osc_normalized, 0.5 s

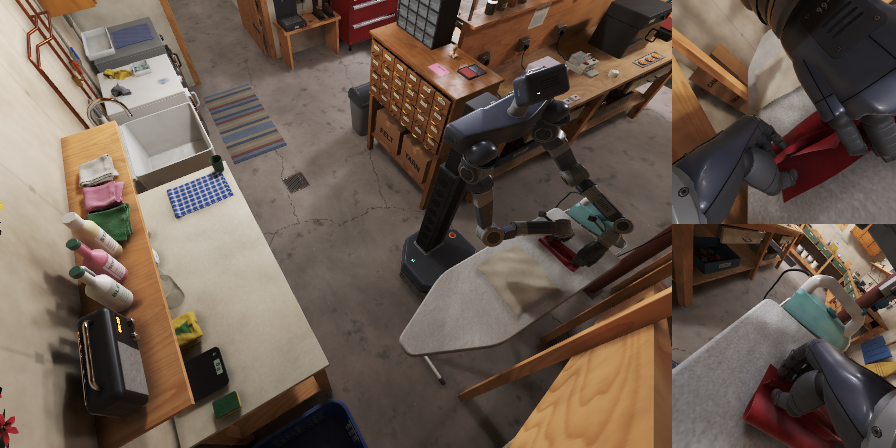R 409 155 46, 0 1 -100, 0 100 1, 20, tips 15 29 124, 21 64 125, 4 64 125, -12 65 122, -28 67 110. L 548 137 47, 0 -3 -100, -1 100 -3, 19, tips 15 -23 124, 15 -71 125, 7 -43 74, -10 -40 66, -22 -39 59. Base. Camera 576 -1147 1467, -48 28 -83, 54 84 -4

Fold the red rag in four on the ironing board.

[-0.004, 0.025, -0.001, 0.000, 0.000, 0.000, 0.41, -0.001, -0.019, 0.000, 0.000, 0.028, 0.001, 0.000, 0.020, 0.000, 0.000, 0.025, 0.000, -0.001, 0.032, 0.000, -0.001, 0.041, 0.000, -0.016, 0.000, -0.001, 0.42, -0.001, 0.032, 0.000, 0.001, -0.031, -0.001, 0.000, 0.000, 0.000, 0.000, 0.000, 0.000, 0.000, 0.000, 0.000, 0.000, 0.000, 0.000]
